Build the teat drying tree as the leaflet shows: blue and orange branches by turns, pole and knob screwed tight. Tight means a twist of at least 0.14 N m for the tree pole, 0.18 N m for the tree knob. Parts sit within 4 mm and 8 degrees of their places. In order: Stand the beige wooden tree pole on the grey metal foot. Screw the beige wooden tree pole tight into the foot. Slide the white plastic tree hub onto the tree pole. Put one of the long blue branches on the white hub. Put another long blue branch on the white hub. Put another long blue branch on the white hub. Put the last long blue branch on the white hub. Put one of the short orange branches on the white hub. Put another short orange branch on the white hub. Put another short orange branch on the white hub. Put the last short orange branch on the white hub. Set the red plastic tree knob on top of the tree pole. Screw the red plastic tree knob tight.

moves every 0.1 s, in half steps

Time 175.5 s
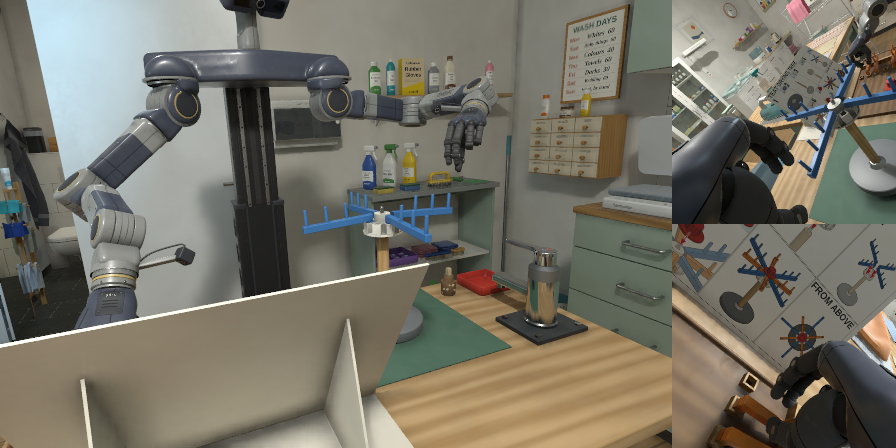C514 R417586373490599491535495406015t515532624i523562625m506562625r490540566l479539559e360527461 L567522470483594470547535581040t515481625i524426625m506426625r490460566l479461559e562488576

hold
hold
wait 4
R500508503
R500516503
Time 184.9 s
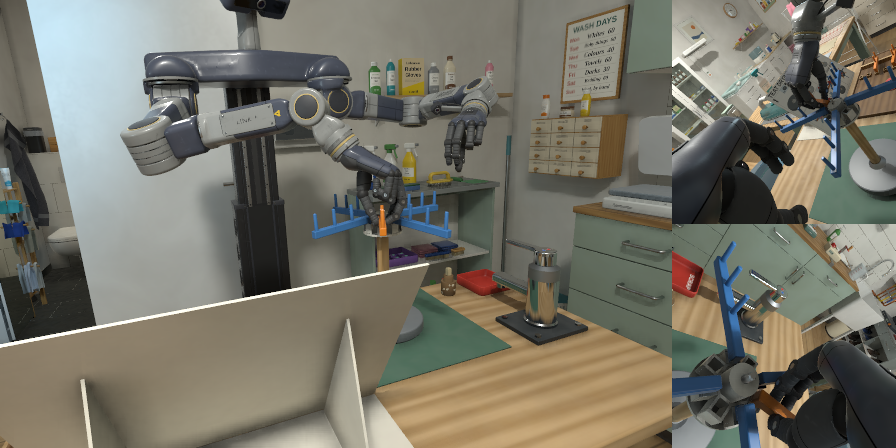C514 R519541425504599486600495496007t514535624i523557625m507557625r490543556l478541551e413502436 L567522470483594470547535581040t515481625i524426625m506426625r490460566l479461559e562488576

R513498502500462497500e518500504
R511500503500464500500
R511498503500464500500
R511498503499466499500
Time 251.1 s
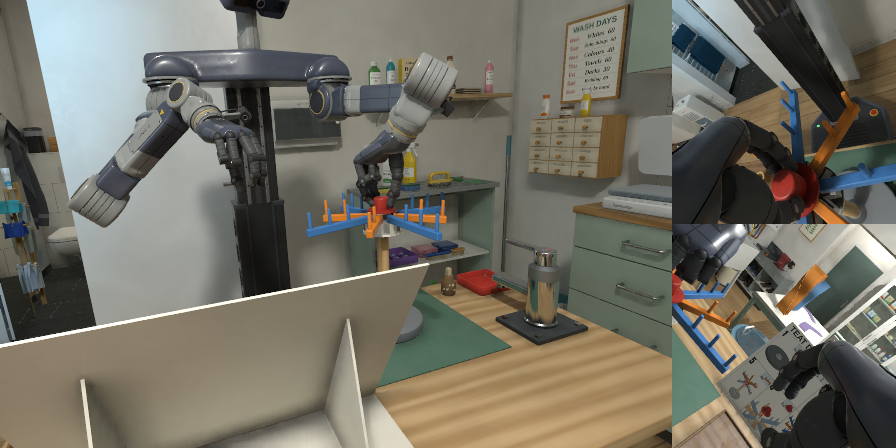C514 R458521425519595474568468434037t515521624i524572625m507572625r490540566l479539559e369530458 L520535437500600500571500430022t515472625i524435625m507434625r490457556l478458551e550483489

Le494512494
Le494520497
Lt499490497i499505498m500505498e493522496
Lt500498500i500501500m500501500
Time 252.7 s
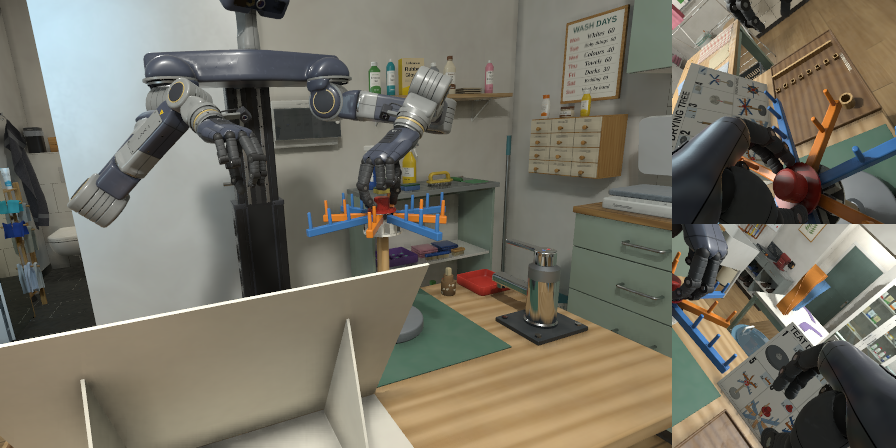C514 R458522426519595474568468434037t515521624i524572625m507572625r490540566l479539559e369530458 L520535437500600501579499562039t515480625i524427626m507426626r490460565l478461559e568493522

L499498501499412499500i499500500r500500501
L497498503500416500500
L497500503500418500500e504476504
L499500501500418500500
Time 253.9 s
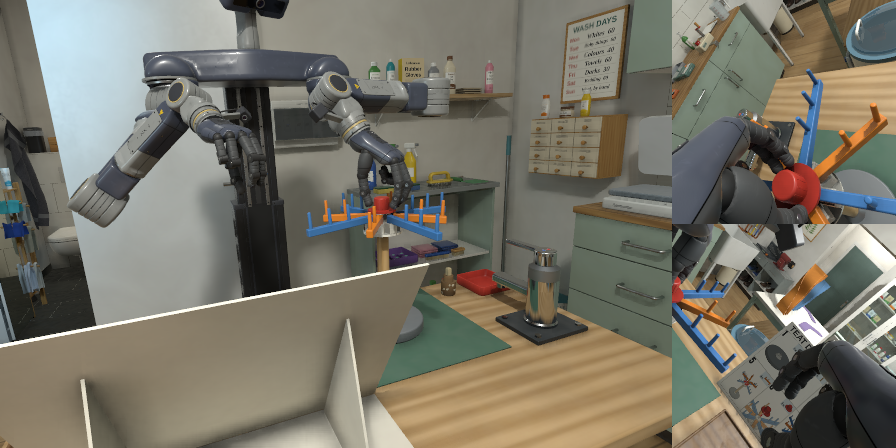C514 R458522425519595474568468434037t515521624i524572625m507572625r490540566l479539559e369530458 L520535437499600500407499537039t515480625i523427626m507426626r490460566l479461559e556481496

L499496504501408499500e443430438
L499496504501428499500e450440457
L500498503503458500500
L500498503501484501500
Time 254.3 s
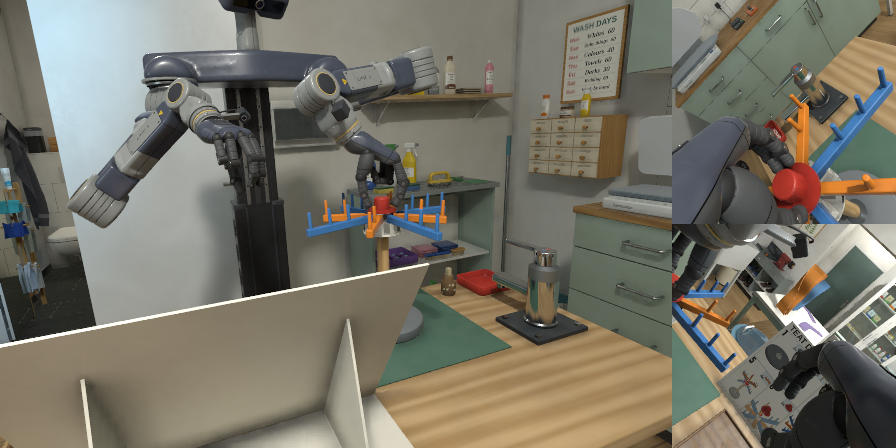C514 R457522425519595474568468434037t515521624i524572625m507572625r490540566l479539559e369531458 L520535437500600500401500484039t515480625i523427626m507426626r490460566l479461559e546470487

hold
L500500503500500500500
L500498503t500495500i500503500m499503500
Lt500493500i500505500m499506500
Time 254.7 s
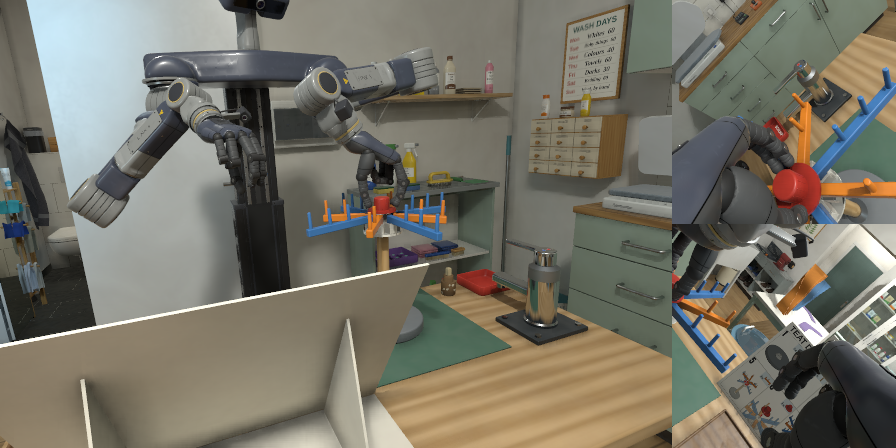C514 R458521425519595474568468434037t515521624i524572625m507572625r490540566l479539559e369530458 L520535437500600500402500483038t515479625i523427626m507427626r490460566l479461559e546470486

Li500506500
Lt500494500i500506500m500506500
Lt500499500i500506500m500506500
Li500503500m500506500
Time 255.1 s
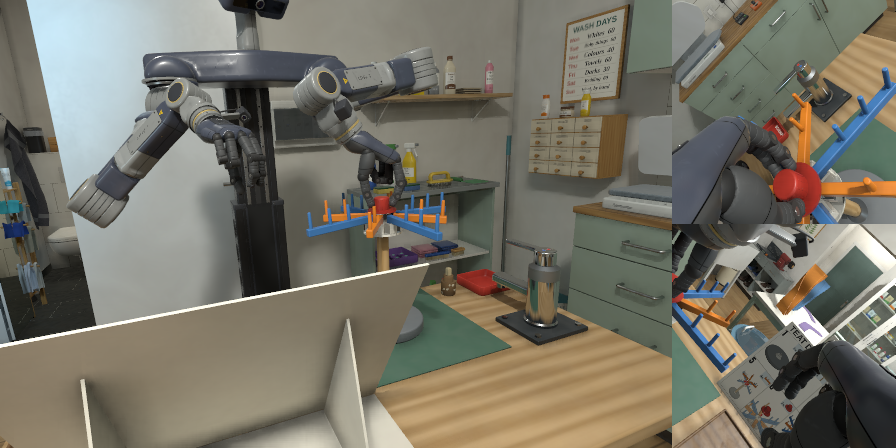C514 R457522425519595474568468434037t515521624i524572625m507572625r490540566l479539559e369531458 L520535437500600500402500483025t515474625i523434626m506434626r490460566l479461559e546470486

Lt500496499m500501499
Lt501488497i500504499m500503498r500500499l500500499
Lt501482495i499506498m500505497r500500497l501500497
Lt501485496m500505498
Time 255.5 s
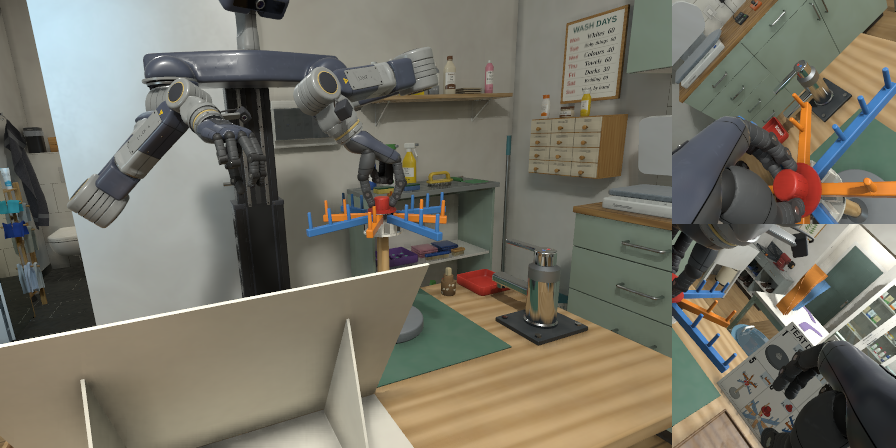C514 R458522425519595474568468434037t515521624i524572625m507572625r490540566l479539559e369531458 L520535437500600500401500483023t515473625i524435626m506435625r490460565l479461558e546470486

Lt501487497r500500497e496490499
L501500501500510500500r500500497l500500498e500480503
L501500501500526500500l500500498e504470510
L501500501500558500500r500500497l500500498e519464529
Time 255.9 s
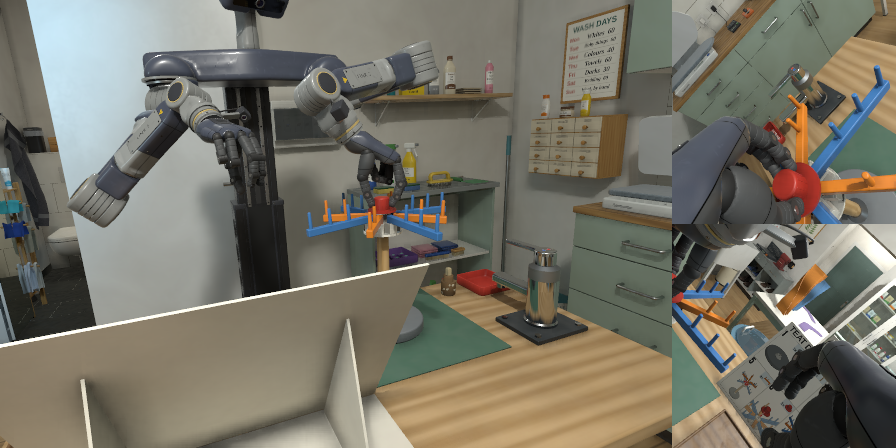C514 R457521425519595474568468434037t515521624i524572625m507572625r490540566l479539559e369530458 L520535437500600500400500492023t515473625i523434626m506435625r490460561l479461555e546466487

L501500501499590501500r500500497l501499498
L503500503499606501500t502486496i500507498m500506498l500499498
L501500504499608501500t502484496i499508498r500499497l500499498
L500500503500604500500t501483495m500507498l500499498
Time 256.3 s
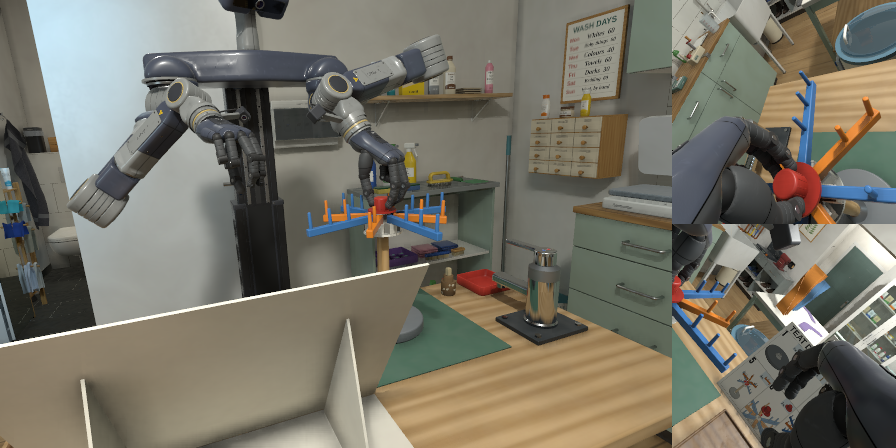C514 R457521425519595474568468434037t515521624i524572625m507572625r490540566l479539559e369530458 L520535437500600500421500561023t516473625i524435625m506436625r490460558l479459553e557462502

L499500501500600500500t500483495
L499500501499592501500i499509497r499499499l500499499e547528588
L499500501500584503500
L500500503500580503500
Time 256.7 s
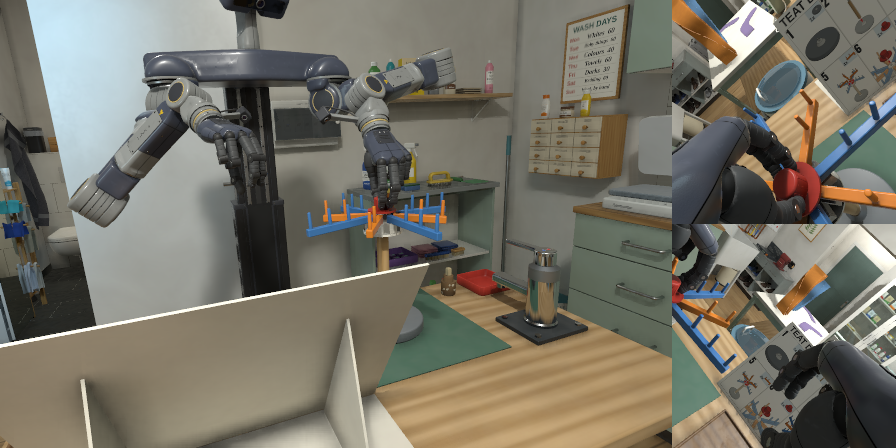C514 R458521425519595474568468434037t515521624i524572625m507572625r490540566l479539559e369530458 L520535437501600501479499598022t516472624i524435625m506436625r490459557l478458551e566465520

L499500501499576501500r500498499
L499500501499572501500
L499500501500570503500
L499498501499570501500
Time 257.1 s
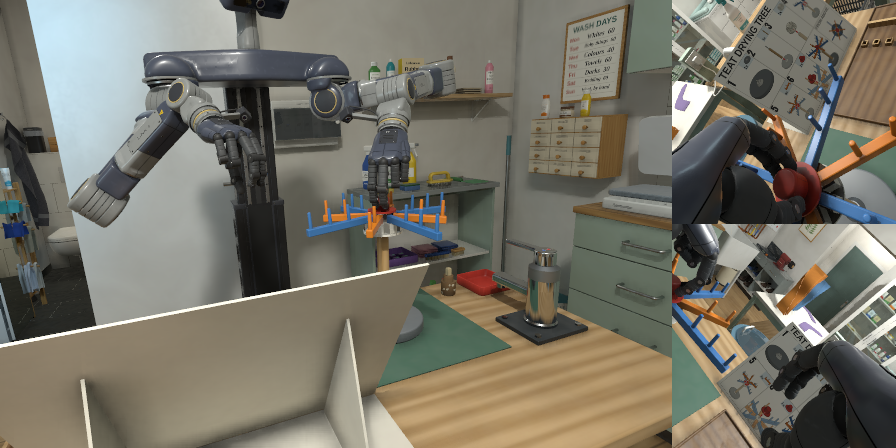C514 R458522425519595474568468434037t515521624i524572625m507572625r490540566l479539559e369530458 L520535437500600501534499594022t516472624i524435625m506436625r490457556l478458551e569472527

L499498501499574501500e503564489
L499498501500576500500
L497498503500586500500e488548453
L497498503499600499500
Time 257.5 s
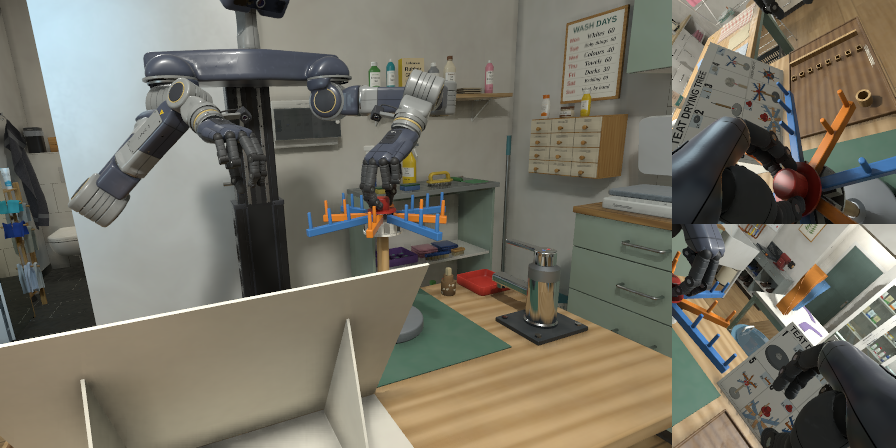C514 R458522425519595474568468434037t515521624i524572625m507572625r490540566l479539559e369530458 L520535437500600501580500560022t516472624i524435625m506435625r490457556l478458551e569484523

L499498501499610499500e467518409
L499498501500612500500
L499498501500610500500t499484496m500507497e446490396
L500498503500610500500
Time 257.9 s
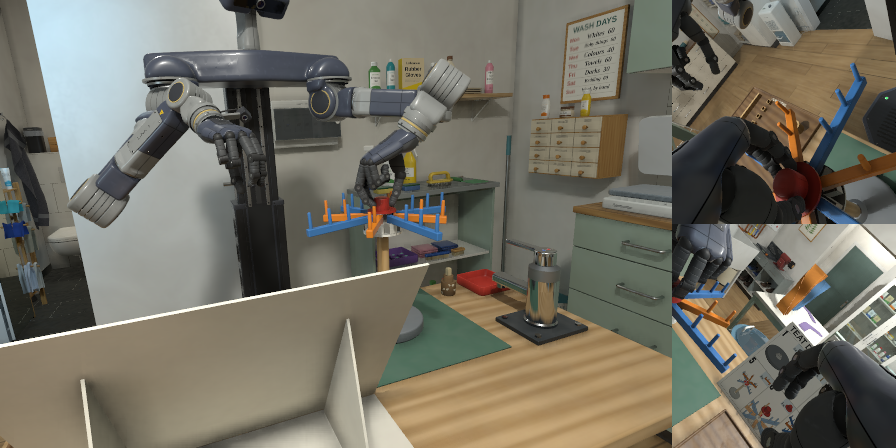C514 R458522425519595474568468434037t515521624i524572625m507572625r490540566l479539559e369530458 L520535437499600500598501482022t516472624i524435625m506435625r490457556l478458551e560486503

L500498503499598499500
L500498503500576497500e448482436
L500496503500548497500
L500496503500520497500
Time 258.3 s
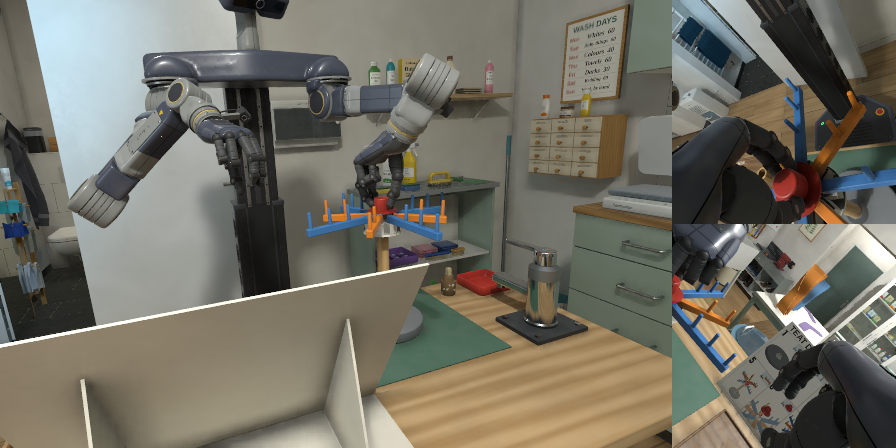C514 R457522425519595474568468434037t515521624i524572625m507572625r490540566l479539559e369531458 L520535437499600500573501431022t516472625i524435625m506435625r490457556l478458551e550483490

hold
hold
L500498503500500500500
hold
Lt499488497i499506499m500505498
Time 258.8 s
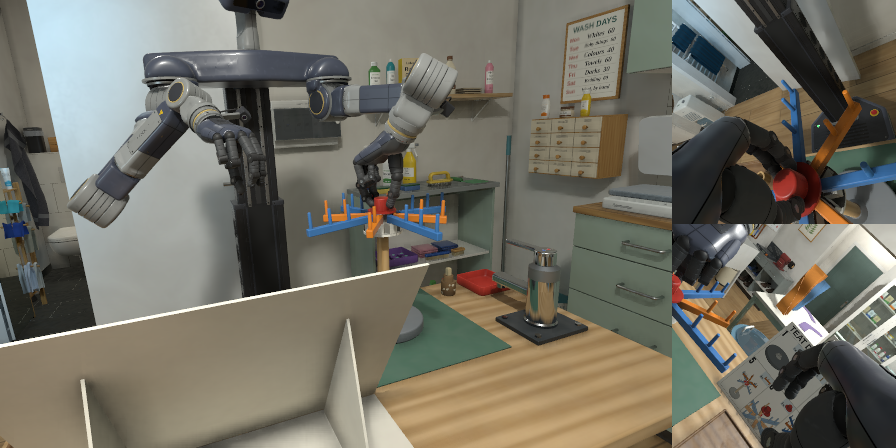C514 R458521425519595474568468434037t515521624i524572625m507572625r490540566l479539559e369530458 L520535437500600500571500430022t515472625i524434625m506435625r490457556l478458551e550483489

Lt500497499i500502499m500502499
L500498503500498500500t500501500i500499500m500499500
L500498503500494500500t500502500i500498500m500498500
L500498503500484500500t500503500i500497500m500497500
L500498503500468500500t500505500i500496500m500496500
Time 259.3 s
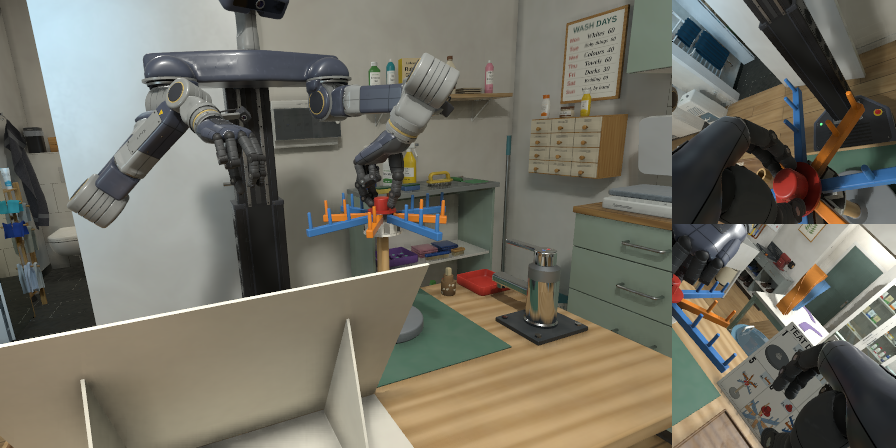C514 R457522425519595474568468434037t515521624i524572625m507572625r490540566l479539559e369530458 L520535437500600500575501434028t515475625i524432625m506432626r490457556l478458551e551484490

L500500503499448499500t500506500i500494500m500494500r500501502l500500503e532506539
L499500504499422499500i499496500r500502506l500501504
L500498506500404500500t500502500r500502504l501503504e554516581
L499498504500396500500r500502506l501502505
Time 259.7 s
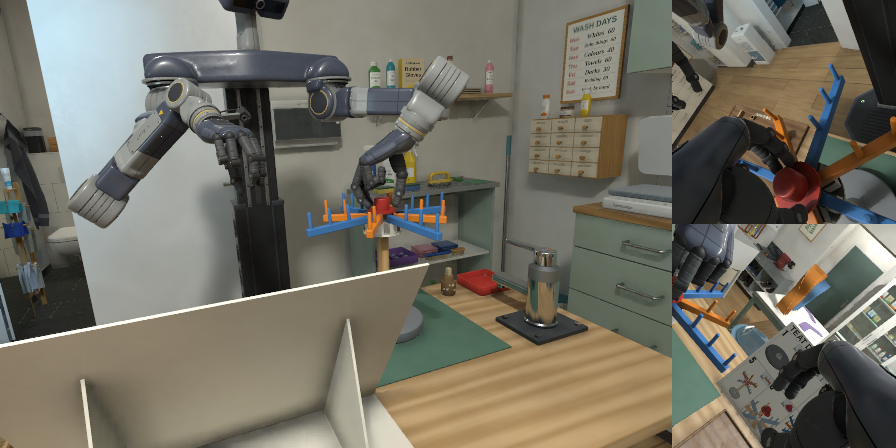C514 R458522425519595474568468434037t515521624i524572625m507572625r490540566l479539559e369530458 L520535437501600500599499483038t515480625i524427625m506427626r490459560l478460555e560486503

L497498503500394500500r500501505l500500503e544506591
L499500501499392501500l500500503e538486591
L499498501499396501500r500500502
L497498503499406501500r500500501e519454562
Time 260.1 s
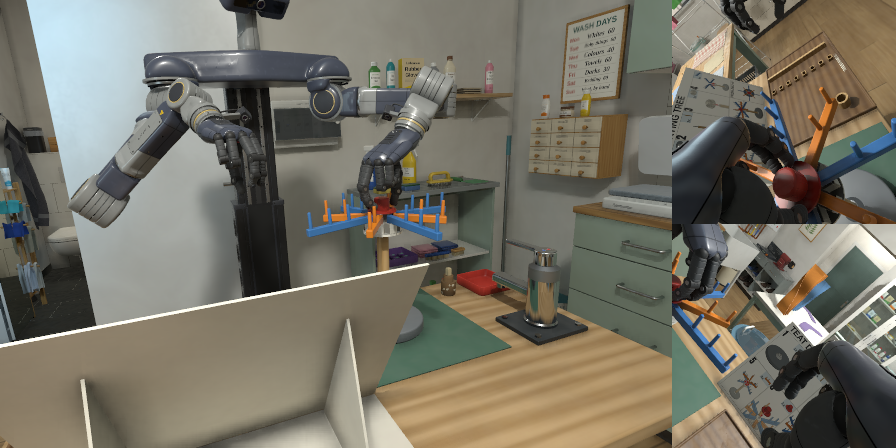C514 R458522426519595474568468434037t515521624i524572625m507572625r490540566l479539559e369531458 L521535437500600501581499558039t515480625i523427625m506426626r490460565l478461559e568483522

L497498503497416500500e508426540
L497500503499424499500
L497500503500430500500l500500501
L497500503500432500500e493470490
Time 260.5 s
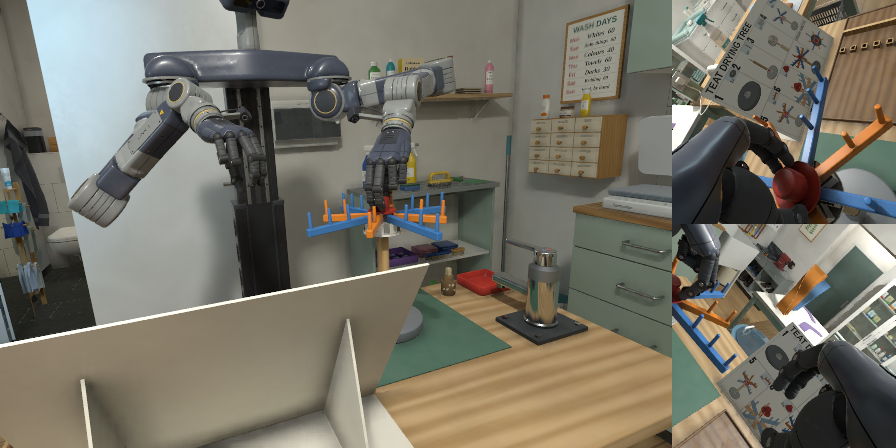C514 R458521426519595474568468434037t515521624i524572625m507572625r490540566l479539559e369530458 L521535437501600500535499594039t515480625i523427625m506426626r490460566l478461559e569467527

L497500503500432500500e497508483
L499498501500428500500
L500498500500424500500
L500498500499418499500
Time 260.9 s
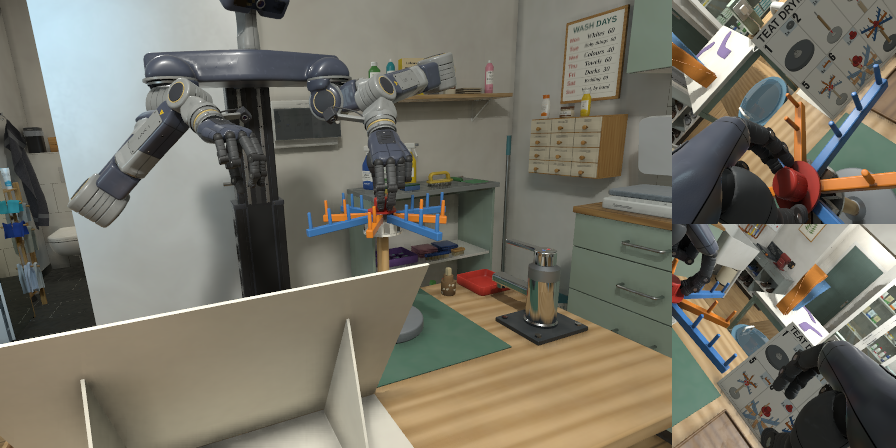C514 R458522425519595474568468434037t515521624i524572625m507572625r490540566l479539559e369530458 L520535437500600501483499599039t515480625i523427625m506426626r490460566l478461560e567467521

L497498500499406499500e467496415
L497498500500396500500
L500498500501392499500e443504396
L500500503501392499500
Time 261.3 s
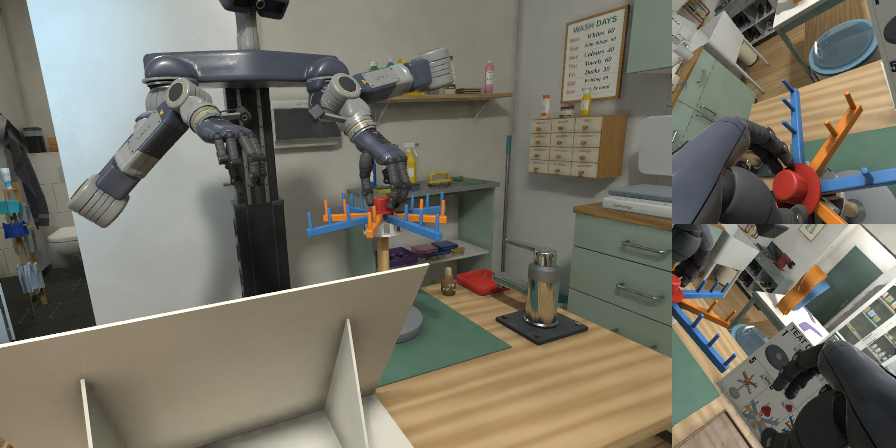C514 R458522425519595474568468434037t515521624i524572625m507572625r490540566l479539559e369530458 L520535437499600499421500561039t515480625i523426625m506426626r490460566l478461560e559467502

L499500504503394497500e436502414
L499500504504402499500e432470430
L499498504503420500500e437452450
L499498504500446500500e455462471
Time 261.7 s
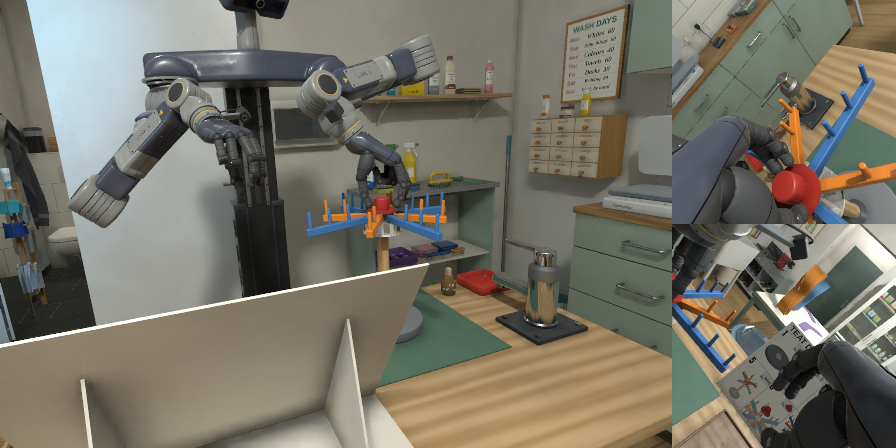C514 R458522425519595474568468434037t515521624i524572625m507572625r490540566l479539559e369530458 L520535437500600500400500494039t515480625i523427625m506426626r490460566l478461560e545462488

L500498503500474500500
L500498503
hold
hold
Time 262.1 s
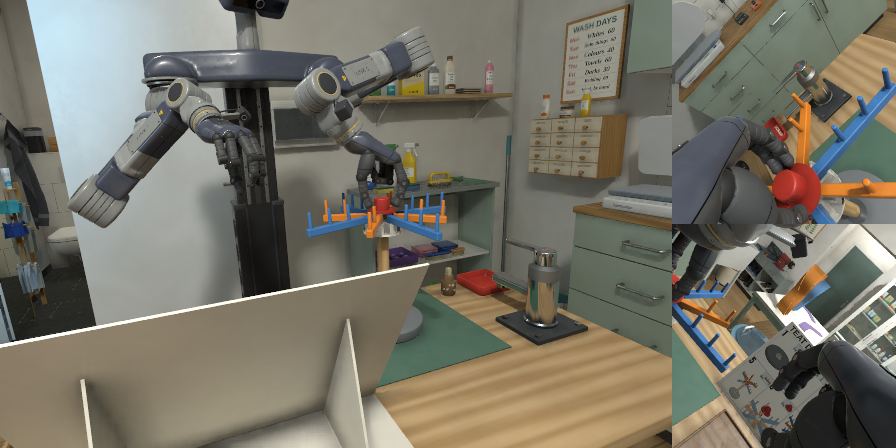C514 R458521425519595474568468434037t515521624i524572625m507572625r490540566l479539559e369530458 L520535437500600500402500483039t515480625i523427625m506426626r490460566l478461560e543460486

hold
Lt500496500i500503500m500504500
Lt500494500i500505500m500506500
hold
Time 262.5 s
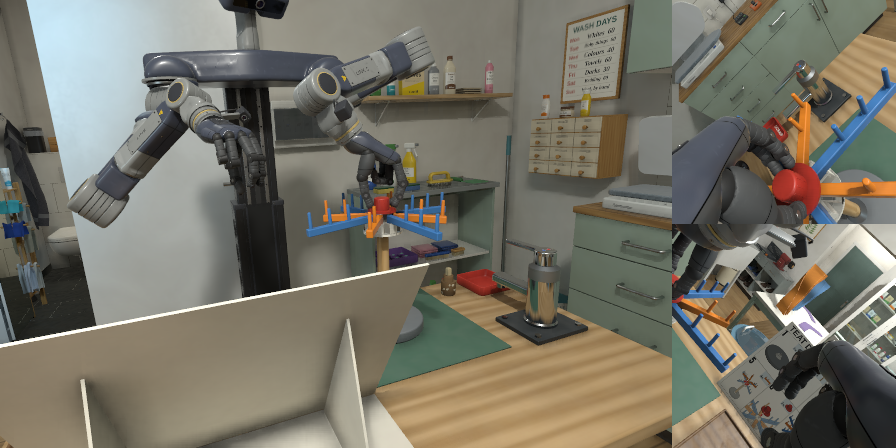C514 R457522425519595474568468434037t515521624i524572625m507572625r490540566l479539559e369530458 L520535437500600500401500483030t515476625i523430625m506431626r490460566l478461560e543460486

Lt500495500i500505500m500506500
Lt500495500i500505500m500506500
Lt499500500i500505500m500506500
Li500505500m500501499
Lt500494498i500501499m500503498
